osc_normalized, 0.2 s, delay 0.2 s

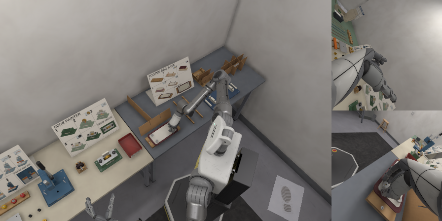R 393 -305 44, 1 -1 -100, 26 97 -1, 25, tips 15 30 134, 26 71 136, 7 71 135, -11 44 69. L 508 451 488, 57 -81 17, -82 -57 2, 104, tips 9 10 133, 25 -112 135, 7 -113 135, -11 -113 131. Base. Camera 146 596 1735, 19 -51 -84, -91 -41 4

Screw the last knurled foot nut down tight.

[0.001, 0.003, 0.006, 0.004, -0.002, 0.647, 0.53, 0.000, 0.000, 0.000, 0.000, 0.000, 0.000, 0.000, 0.000, 0.000, 0.000, -0.002, 0.009, 0.002, 0.002, -0.001, 0.000, 0.000, 0.000, -1.00, 0.000, 0.000, 0.000, 0.000, 0.000, 0.000, 0.000, 0.000, 0.000, 0.000, 0.000, 0.000, 0.000, 0.000, 0.000]
